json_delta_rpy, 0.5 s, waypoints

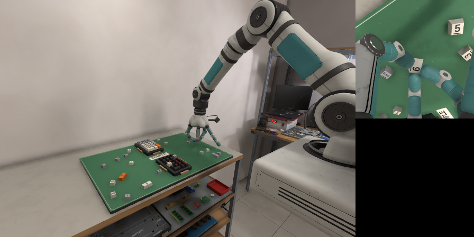R 615 -45 41, 0 0 -100, -15 99 0, 14, tips 0 -15 133, 108 -35 134, 9 12 133, -9 12 133, -108 -35 134. Base. Camera -27 583 415, 76 -58 -27, -60 -80 4

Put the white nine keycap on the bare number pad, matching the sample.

{"arm": {"position": {"x": -25.9, "y": 68.4, "z": 19.1}, "rotation": {"roll": 0.1, "pitch": 0.2, "yaw": -45.3}, "grip": 0.00, "thumb": {"thumb_x": 0.0, "thumb_y": 2.3, "thumb_z": -2.0}, "index": {"index_x": -0.9, "index_y": 0.7, "index_z": 1.1}, "middle": {"middle_x": -1.0, "middle_y": -2.0, "middle_z": -1.0}, "ring": {"ring_x": 2.0, "ring_y": -2.0, "ring_z": -2.0}, "little": {"little_x": 6.2, "little_y": 2.2, "little_z": 4.1}}}
